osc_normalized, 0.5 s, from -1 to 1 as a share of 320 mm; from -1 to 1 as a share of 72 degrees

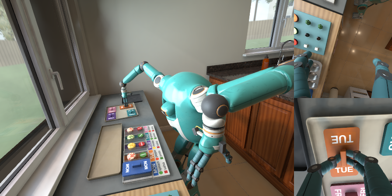R 308 -670 28, 1 3 -100, 13 99 3, 9, tips 0 -12 144, 12 14 146, -12 14 146. L 252 483 192, -1 2 -100, -100 -5 1, 126, tips 0 83 141, 12 -82 142, -12 -82 142. Base. Camera 551 765 604, -30 -89 -34, -93 35 -9

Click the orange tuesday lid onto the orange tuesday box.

[0.000, 0.013, 0.144, 0.000, 0.000, 0.000, 1.00, 0.000, 0.000, 0.000, 0.000, 0.000, 0.000, 0.000, 0.000, 0.000, 0.000, 0.000, 0.000, 0.000, 0.000, 0.000, -1.00, 0.000, 0.000, 0.000, 0.000, 0.000, 0.000, 0.000, 0.000, 0.000, 0.000, 0.000, 0.000]
